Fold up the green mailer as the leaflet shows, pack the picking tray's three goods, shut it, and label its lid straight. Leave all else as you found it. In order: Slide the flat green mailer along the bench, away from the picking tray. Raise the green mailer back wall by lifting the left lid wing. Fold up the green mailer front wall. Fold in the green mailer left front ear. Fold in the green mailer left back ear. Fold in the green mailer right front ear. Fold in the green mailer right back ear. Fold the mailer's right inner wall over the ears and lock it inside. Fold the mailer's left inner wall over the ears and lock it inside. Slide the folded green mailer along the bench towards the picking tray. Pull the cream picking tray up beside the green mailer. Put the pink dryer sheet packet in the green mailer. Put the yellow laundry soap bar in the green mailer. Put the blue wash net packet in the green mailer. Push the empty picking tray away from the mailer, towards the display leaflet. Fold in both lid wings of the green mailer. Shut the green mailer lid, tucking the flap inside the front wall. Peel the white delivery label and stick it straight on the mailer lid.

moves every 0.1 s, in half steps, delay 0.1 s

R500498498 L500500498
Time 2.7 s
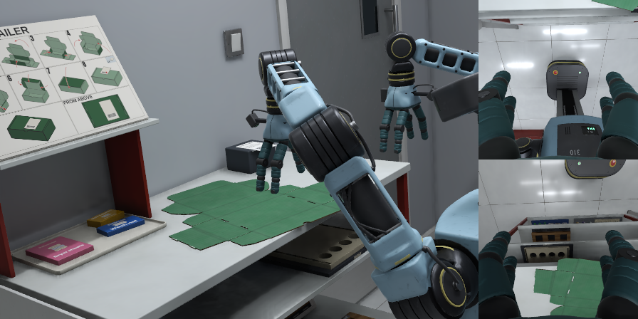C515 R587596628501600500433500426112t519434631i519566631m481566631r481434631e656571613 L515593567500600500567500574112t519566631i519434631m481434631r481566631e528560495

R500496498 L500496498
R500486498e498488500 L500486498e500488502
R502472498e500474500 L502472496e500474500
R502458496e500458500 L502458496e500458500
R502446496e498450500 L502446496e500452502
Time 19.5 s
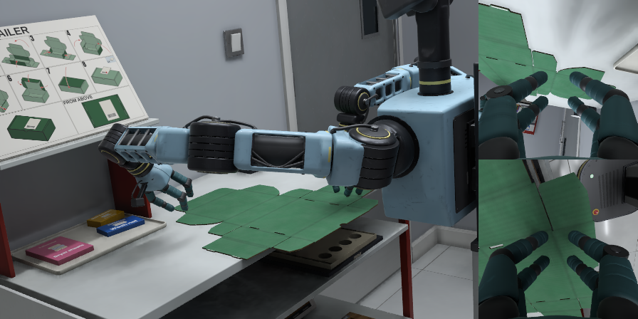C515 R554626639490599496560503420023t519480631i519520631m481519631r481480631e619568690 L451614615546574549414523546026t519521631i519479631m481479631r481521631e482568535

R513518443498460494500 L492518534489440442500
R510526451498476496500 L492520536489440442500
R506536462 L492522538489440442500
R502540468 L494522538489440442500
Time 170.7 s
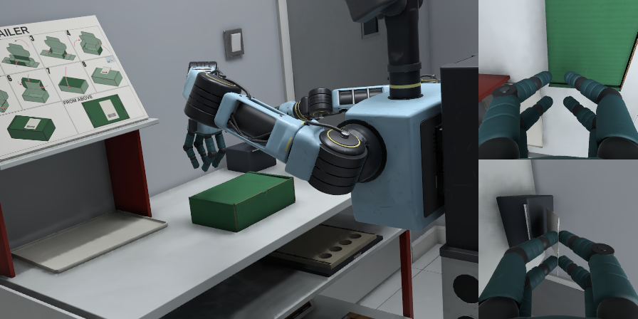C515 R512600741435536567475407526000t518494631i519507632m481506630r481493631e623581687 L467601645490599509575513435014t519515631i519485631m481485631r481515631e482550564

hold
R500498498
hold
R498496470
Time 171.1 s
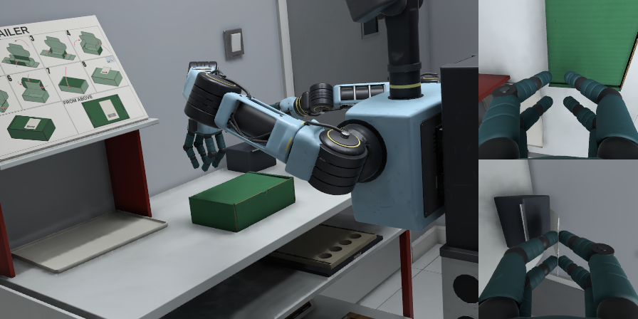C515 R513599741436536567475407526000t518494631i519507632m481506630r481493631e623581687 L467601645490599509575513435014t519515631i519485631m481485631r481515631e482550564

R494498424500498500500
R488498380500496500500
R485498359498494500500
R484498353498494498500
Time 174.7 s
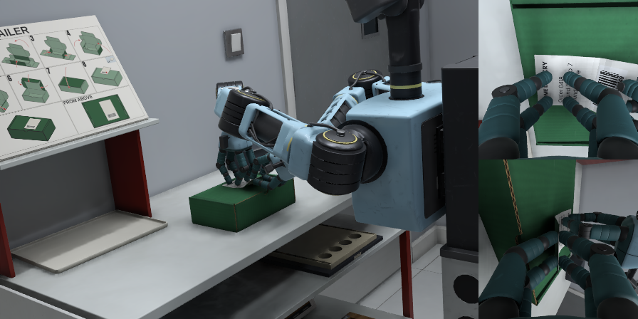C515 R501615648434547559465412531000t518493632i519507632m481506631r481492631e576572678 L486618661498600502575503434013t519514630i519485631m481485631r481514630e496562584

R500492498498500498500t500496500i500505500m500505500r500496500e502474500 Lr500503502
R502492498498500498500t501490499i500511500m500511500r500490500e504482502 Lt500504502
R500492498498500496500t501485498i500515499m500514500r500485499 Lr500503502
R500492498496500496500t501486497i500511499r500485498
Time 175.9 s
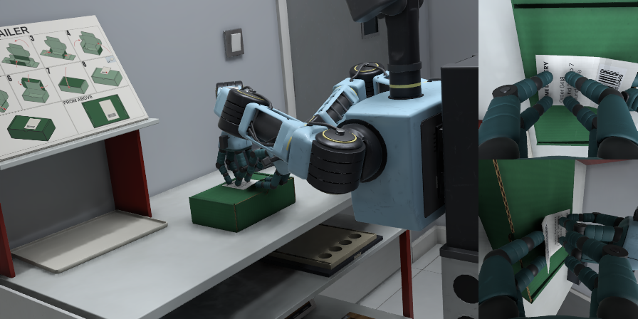C515 R500613648436553556461415535024t519476630i519516630m481515630r481477631e577567678 L486618661498600502575502434014t519515631i519486631m481485631r481515631e496562584

Rt500503500m500499500
Rr500504499 Li500499501
R500500498i500499500m500499500 Li500498501
Rt500502500i500498500m500498500r500504500 Lr500504502
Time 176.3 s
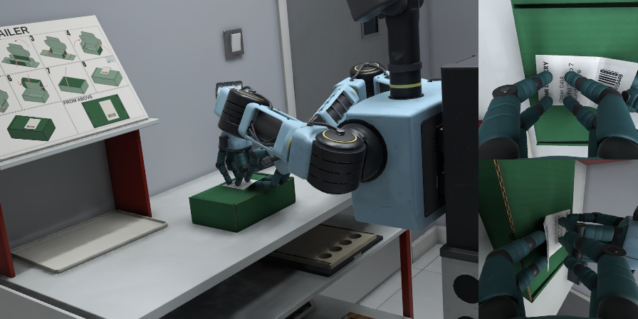C515 R500612648436553556461415535021t519478631i519515630m481515630r481478630e577567678 L486618661498600502575502433014t519515631i519485631m481485631r481515631e496562584

hold
Rt500502500m500498500r500504500
Ri500498500
R500498500i500501500m500501500r500501499
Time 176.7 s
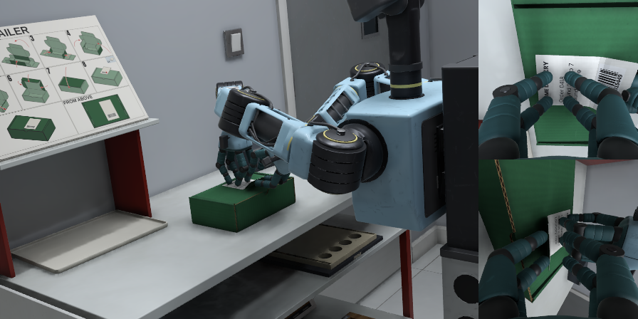C515 R500613648436553556460415535016t519480631i519513630m481513630r481481631e577567678 L486618661498600502575503434014t519515631i519485631m481485631r481515631e496562584

R502494498500500498500t500497500i500507501m500507501r500497500
R502494498498500496500t500494500i500512501m500512501r500493500
Ri500512501m500511501r500494500
R500496498498500498500i500508501r500496500
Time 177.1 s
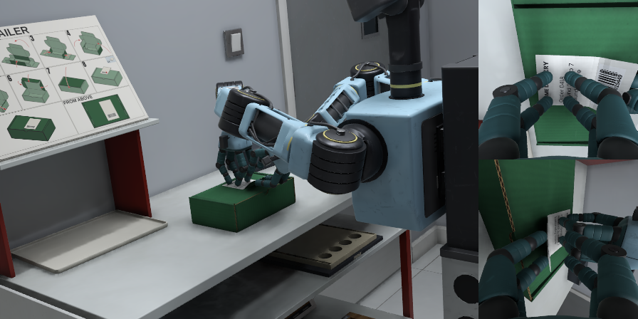C515 R500612648437554556460416536024t519478631i519518630m481518630r481478631e577567678 L486618661498600502575503434014t519515631i519485631m481485631r481515631e496562584

R500496498498500498500
R500498498498500498500m500502500
Rr500501500 Li500497500
R500500500 Lt499504501
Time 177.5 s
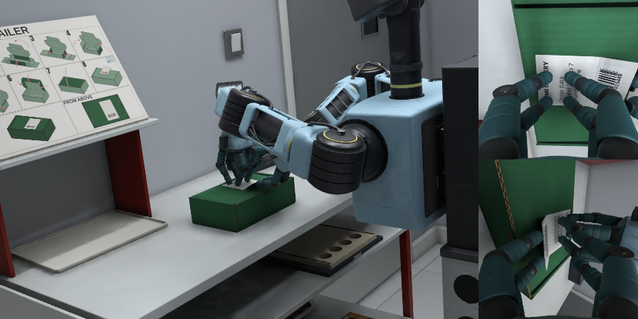C515 R500611647438556555459417537034t519475631i519525631m481525631r481474631e578567679 L486618661498600502575503434014t519515631i519485631m481485631r481515631e496562584

hold
Lr500505501
Lr500505502
Li500499501
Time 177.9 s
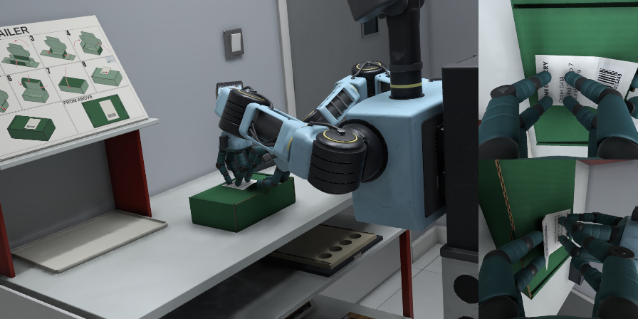C515 R501611647438556555458417537034t519475631i519525631m481525631r481475631e578567679 L486618661498600502575503434015t518515631i519484631m481485631r481514631e496562584

R498502500 Lt500504502r500505502
Li500500501
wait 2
R506502496496500496500
R511502489494498492500
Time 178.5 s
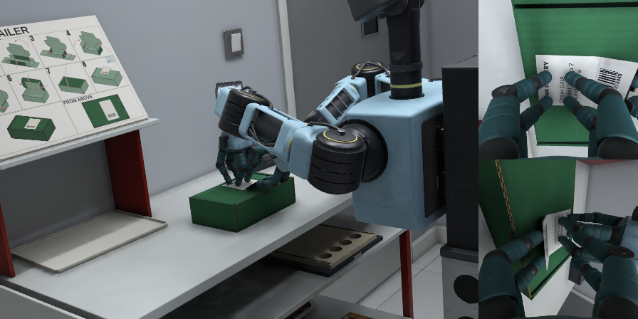C515 R501612647438556555458417537034t519475631i519525631m481525631r481475631e578567679 L486618661498600502575503433015t518515631i519484631m481485631r481515631e496562584

R517500483492498490500 Lt500503501
R519500481492498490500
R519500481491498488500
R521496487489500487500t500494500i500506500m500506500r500493500 L502512496
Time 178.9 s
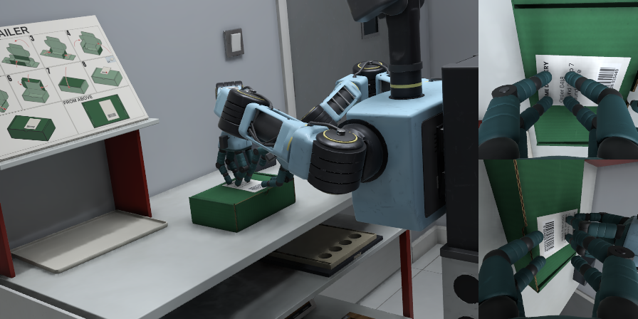C515 R504612644441563551453422541034t519475631i519525631m481525631r481475631e579566679 L486618661498600502575503433015t518515631i519484631m481485631r481515631e496562584

R540466508477504475500t500482500i500518500m500518500r500482500 L502500496
R562436533464510464500t500478500i500522500m500523500r500477500 L504488494t501503501
R577422566460518462500m500518500 L513482485i500501500r500505501
R583428592462528468500 L527480475t501500500r500502500
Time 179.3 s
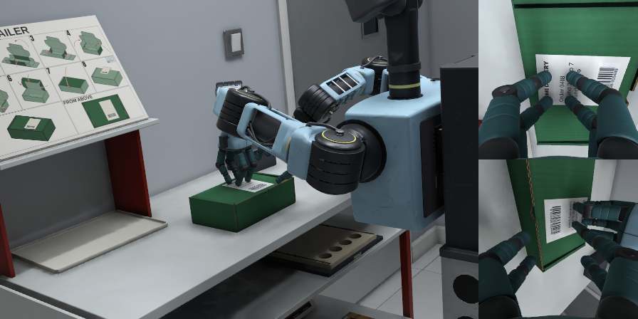C515 R511606647453577543444436553069t519456631i519542632m481542631r481458632e585564681 L486617661498600502575503433018t519518632i519484632m481485631r481518632e496562583

R584438608467538474500 L536482464500498500500t500498499r500498499
R580444616469542476500 L540488458500496500500t499497499r500496499
R580446618469542476500 L542494458
R576450614471540477500 L538500460
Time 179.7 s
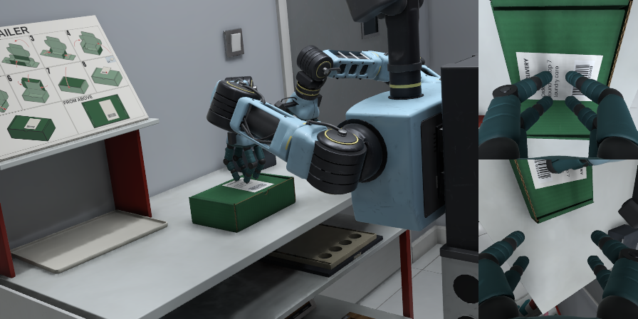C515 R528594669477592531450462578080t519452631i519548631m481548631r481451631e606563686 L493615654497600502575504434015t518516631i519485631m481485631r481516632e490555576

R560460585479532483500 L529514471
R539476552487520489500 L517524483
R517488523 L506526492
L502520496
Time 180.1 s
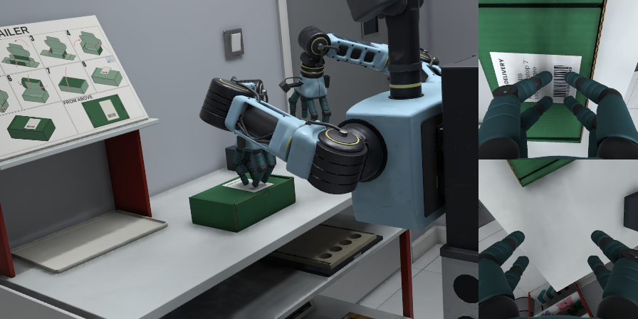C515 R536589680488597523459474587080t519452631i519548631m481548631r481451631e611563686 L497617651497600502576504435014t518515631i519485631m481485631r481515632e488555574

R502498500500502498500 L500512496
hold
R500500498
hold
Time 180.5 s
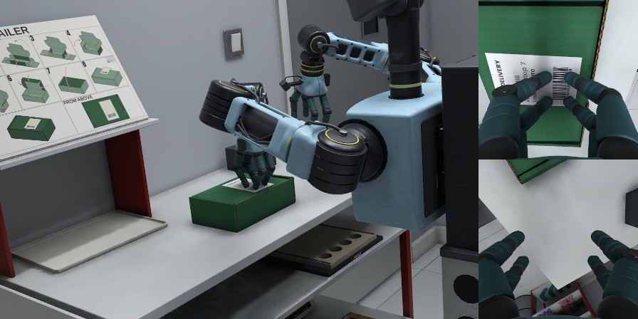C515 R536589681489597523460475588080t519452631i519548631m481548631r481451631e611563686 L497618651498600503576503435014t518515631i519485631m481485631r481515631e488555574

hold
Lt501501500
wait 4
R500498496 Li500501500
hold
Lt499500500
R500498498
hold
hold
L500486496
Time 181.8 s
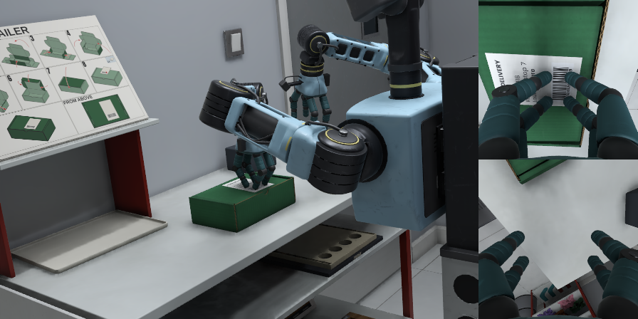C515 R536589681489597523460475588080t519452631i519548631m481548631r481451631e611563686 L497618651498600502576503435015t518515631i519485631m481485631r481515631e488555574

L500466494t500506500i500494500m500494500r500507500
L491448482502496502500t500519500i500481500m500482500r500519500
L482444465502492504500t500529500i500470500m500471500r500529500
L465446434504484508500t500527500i500472500m500472500r500528500e471456437
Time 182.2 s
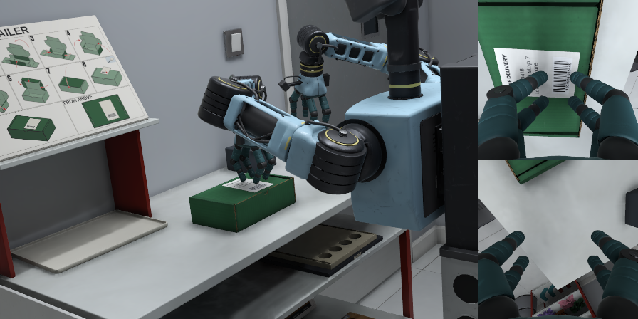C515 R536589681489597523460475588080t519452631i519548631m481548631r481451631e611563686 L496612649497600503577504436046t518532631i519470632m481471631r481530632e486552571

L449450410505478510500e461454412
L439452395505474512500e461454396
L436452389505474512500e464464390
L436452389505474512500e472470389
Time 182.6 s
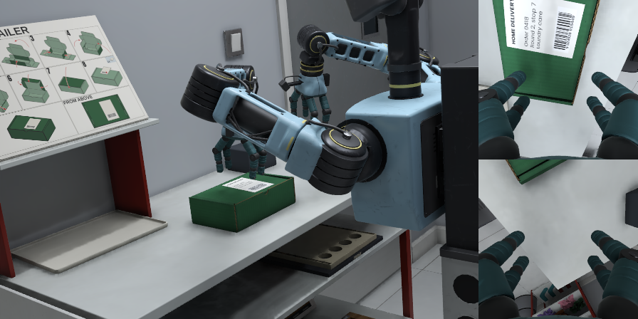C515 R536589681489597523460475588080t519452631i519548631m481548631r481451631e611563686 L486603633489599506584512448081t518549631i519452631m481452631r481548632e480544554

L436452389505474512500e478478389
L436452389505474512500e484484389
L436454389505472512500e490492390
L436454389505472512500e497498394
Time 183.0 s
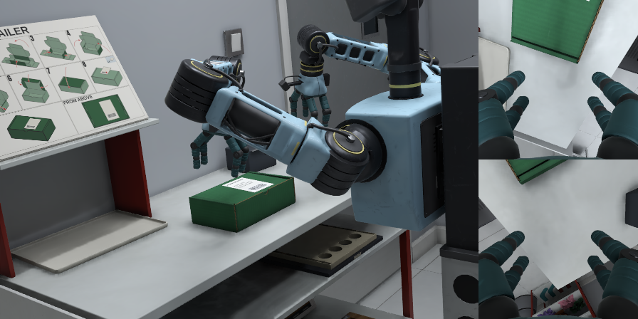C515 R536589681489597523460475588080t519452631i519548631m481548631r481451631e611563686 L476596616482598508590519460081t518549631i519452631m481452631r481549632e477541538

L441456395503474510500
L460470426502482508500
L480484463
hold
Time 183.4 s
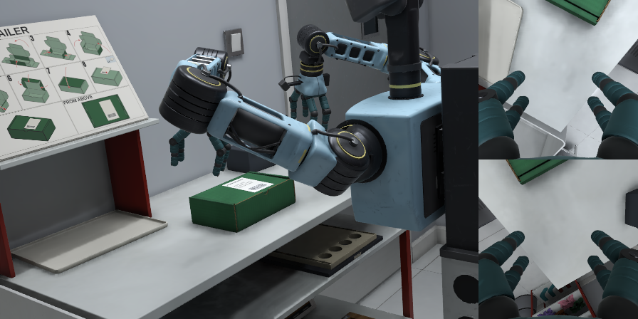C515 R536589681489597523460475588080t519452631i519548631m481548631r481451631e611563686 L467589600476597508593526473081t518549631i519452631m481452631r481549632e477541520

hold
L502500500498500500500
hold
hold
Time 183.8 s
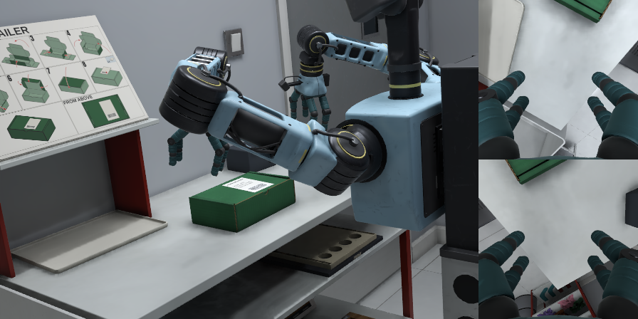C515 R536589681489597523460475588080t519452631i519548631m481548631r481451631e611563686 L466589600475597507593526474081t518549631i519452631m481452631r481549632e477541519

hold
hold
hold
hold
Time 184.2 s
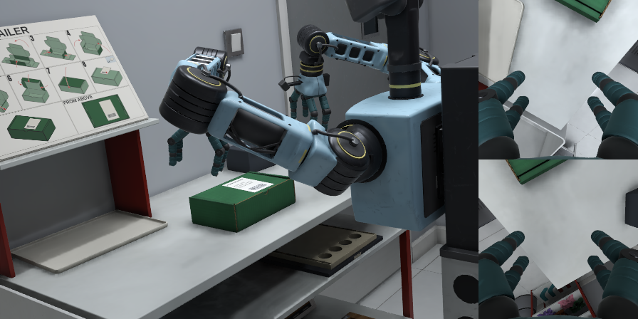C515 R536589681489597523460475588080t519452631i519548631m481548631r481451631e611563686 L466589600475597507593526474081t518549631i519452631m481452631r481549632e477541519

hold
hold
hold
hold
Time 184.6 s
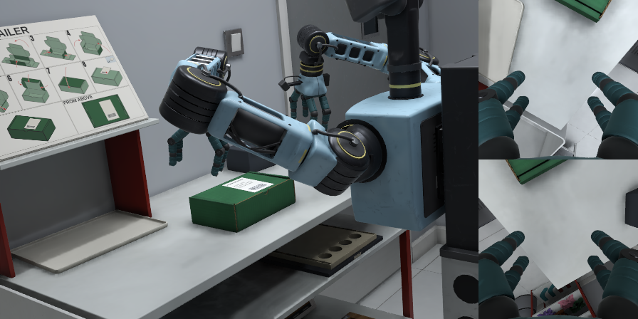C515 R536589681489597523460475588080t519452631i519548631m481548631r481451631e611563686 L466589600475597507593526474081t518549631i519452631m481452631r481549632e477541519

done
